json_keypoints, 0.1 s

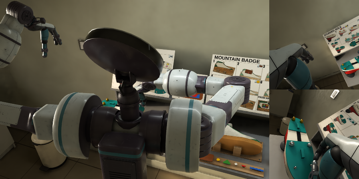R 627 142 223, 1 0 -100, 71 71 1, 3, tips 24 41 133, 27 73 136, 9 56 78. L 454 521 682, 0 0 -100, -100 0 0, 119, tips 21 14 152, 30 -130 154, 6 -130 154. Base. Camera -634 -244 1216, 79 26 -56, 24 -97 -10
{"right": {"points": [625.6, 141.8, 342.6, 618.8, 133.4, 222.5, 635.3, 149.8, 222.7], "thumb": [24.5, 40.7, 133.2], "index": [27.3, 72.7, 135.6], "middle": [9.0, 55.9, 78.5]}, "left": {"points": [453.9, 521.2, 801.7, 384.4, 521.1, 681.7, 523.4, 521.0, 681.7], "thumb": [21.4, 13.5, 151.9], "index": [29.9, -129.6, 153.6], "middle": [5.8, -130.1, 154.5]}, "base": [0.0, 0.0, 0.000]}

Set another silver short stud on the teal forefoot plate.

{"right": {"points": [625.8, 142.7, 338.1, 620.2, 135.5, 218.0, 634.4, 149.6, 218.2], "thumb": [24.9, 46.1, 131.0], "index": [28.1, 67.7, 133.1], "middle": [9.0, 55.4, 78.8]}, "left": {"points": [453.9, 521.4, 801.8, 384.4, 521.3, 681.8, 523.4, 521.2, 681.8]}}
